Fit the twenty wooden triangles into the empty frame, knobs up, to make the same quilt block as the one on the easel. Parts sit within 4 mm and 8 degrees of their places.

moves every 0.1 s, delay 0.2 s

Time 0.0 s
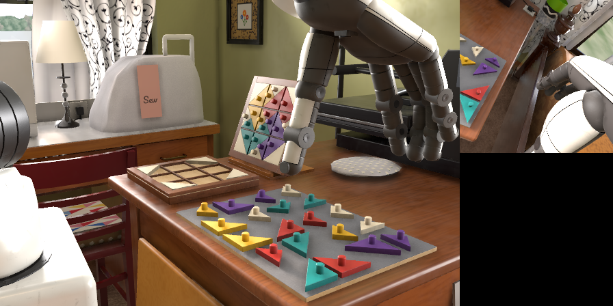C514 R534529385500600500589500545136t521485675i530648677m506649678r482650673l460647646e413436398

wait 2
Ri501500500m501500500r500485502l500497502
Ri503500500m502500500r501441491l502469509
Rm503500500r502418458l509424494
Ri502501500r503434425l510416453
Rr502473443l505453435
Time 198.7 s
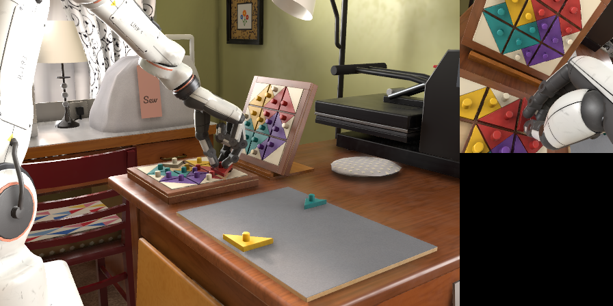C514 R492574539501600505594498533001t522555676i534576678m508579677r486560580l469560572e430469431

R502501500502500501500
R502500500
R500500500501500500500
R500500497
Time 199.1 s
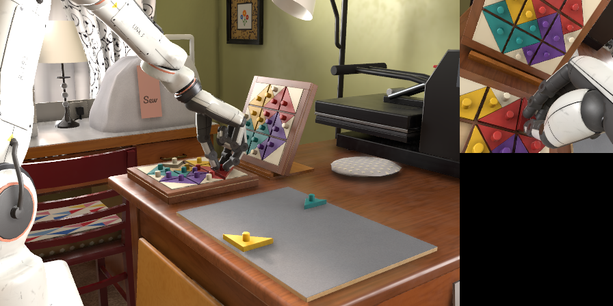C514 R493575540500600506594498533002t521555677i534576678m508579678r486560580l469560572e431469431

R500500494501500500500
R500500494
R500501497498501499500
R500502500495501498500
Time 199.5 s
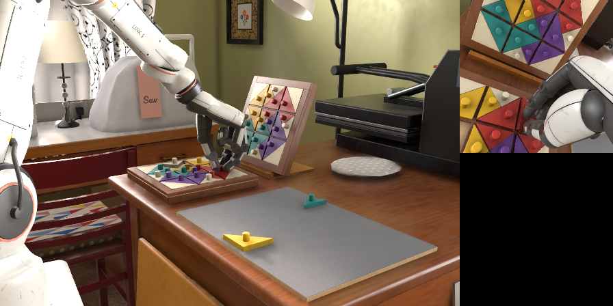C514 R493575539500600508594498533002t521555677i534576678m508579678r486560580l469560572e430469429

R499503502495500498500t500507497m500496498
R499503502496500498500t501508497i499496499
hold
Rt501507498i499497499
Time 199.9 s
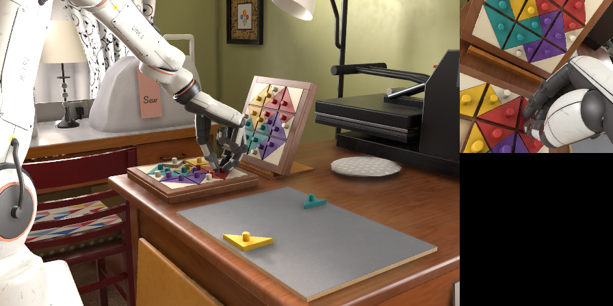C514 R493576539502600501595497532001t521555676i534576678m508578678r486560580l469560572e431470433

Rt501508498
Rt501509497i499496498
Rt501507498i499497499
Rt500502500i500499500m500499500
R500500499t500499500i500501500m500501500
R500499499t500498500i500501500m500501500
Rt500497500i500502500m500502500
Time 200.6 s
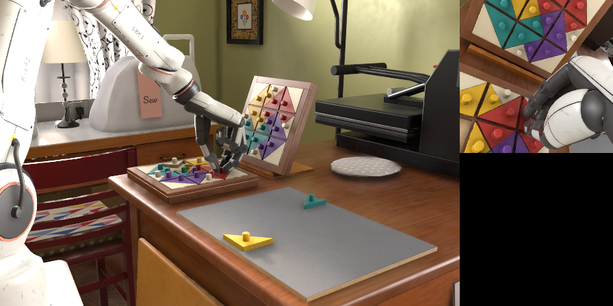C514 R493576539503600501595497532002t522555677i534577678m508579678r486560580l469560572e431471433

R500498499t500497500i500502500m500503500
R499496499t500495500i500508500m500506500r500499502l500499502
R499490499t500490500i500513500m500511500r500496504l500500504
R500484499500499500500t500491500m500508500r500498508l501497507
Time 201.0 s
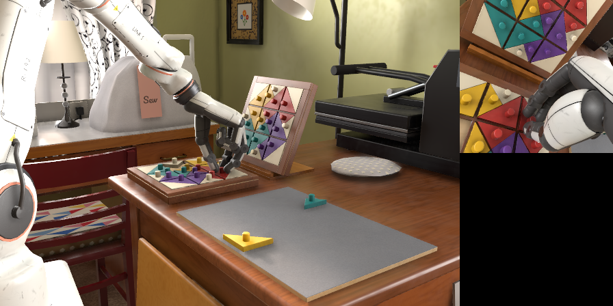C514 R493576539503600501595497532008t521551677i534579678m508582678r486560580l469559572e430470433

R503481496500498500500r500499506l500499504
R507482492500497500500r500500504l501498506
R517486484500492500500r500500503l501498504
R527491475500487500500r500500503l501498504
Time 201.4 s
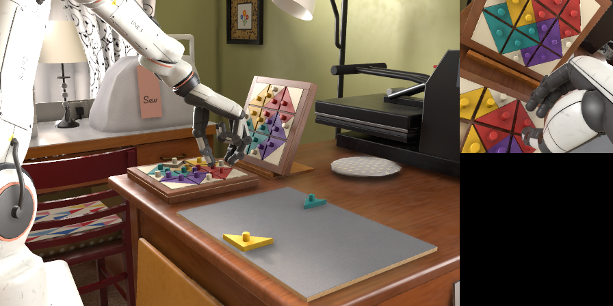C514 R494570538503600501594497534028t521542677i534591678m509591678r486557588l469557579e430469430

R533496469500485500500r500500503l500500502
R535498466501483501500r500500503
R533499469501484501500r500500503l501500501
R529498473501487500500
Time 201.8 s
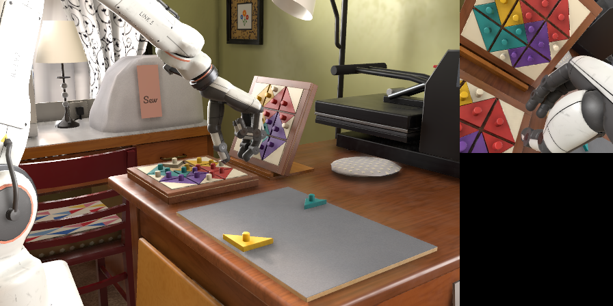C514 R506567528503600500585498552029t521541677i534592678m509591678r486557592l469555584e432466420

R526499476500488500500
R526500476500488500500
R525501476500488499500
R524501476500489499500
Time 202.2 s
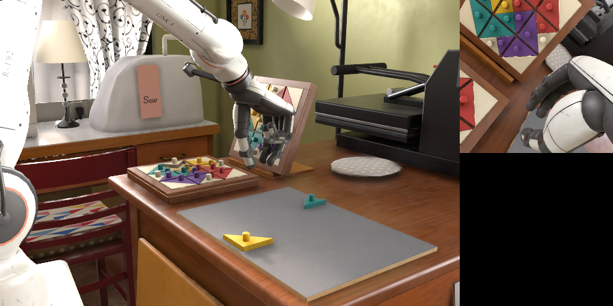C514 R518567517502600501573498569029t521541677i534592678m508591678r486557594l470555585e435465415

R524502477500489500500
R526504476500488500500
R527506475501487500500
R526506476501487500500
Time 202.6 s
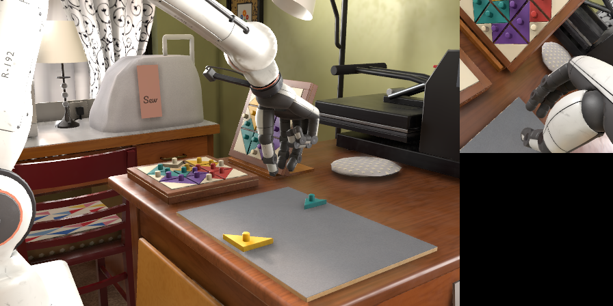C514 R530568507502600502560498580029t521541677i534592678m508591678r486557594l470555585e440466414

R524507477500488500500
R519507481500490500500
R512506488500494500500
R505504494
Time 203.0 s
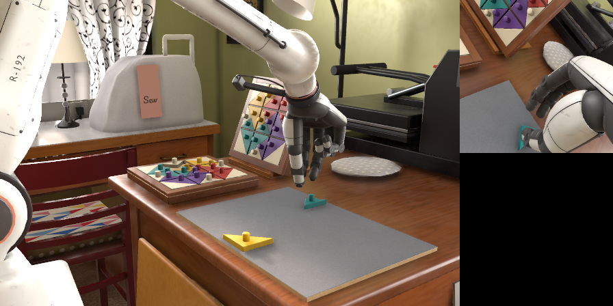C514 R541572497501600502543497590029t521541677i534592678m508591678r486557594l470555585e449469414

hold
hold
hold
hold
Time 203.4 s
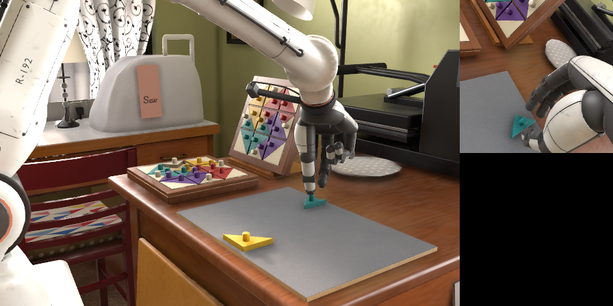C514 R543573494501600502540497591029t521541677i534592678m508591678r486557594l470555585e450469414

hold
hold
R499499500
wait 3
R498504500t500505500i500495500m500496500
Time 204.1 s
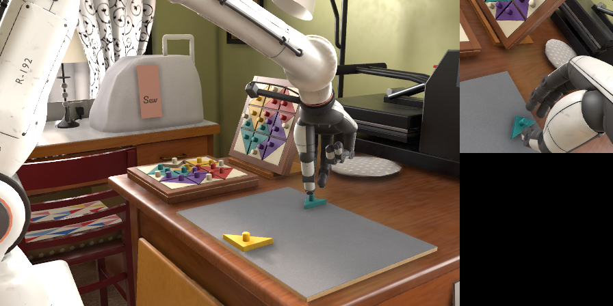C514 R543573495501600502540497591029t521541677i534592678m508591678r486557594l470555585e450469414

R497509501i500494500m500495500
R497512501t500505500i500494500m500495500
R498511501t500504500i500494500m500495500
R499509500t500504500i500494500m500495500
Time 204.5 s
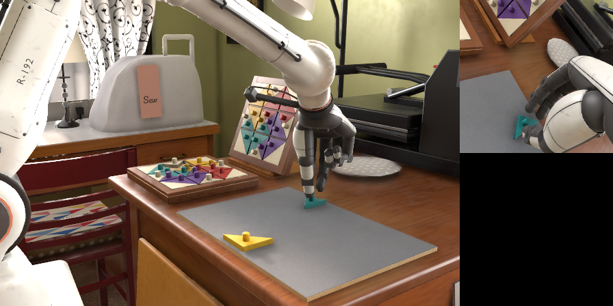C514 R542577495501600502540497591019t521546677i534586678m508586678r486557594l470555585e451470415

R499506499t500504500i500494500m500495500
R499502499t500504500i500494500m500495500
Rt500504500i500494500m500495500
Rt500505500i499495500m501500500
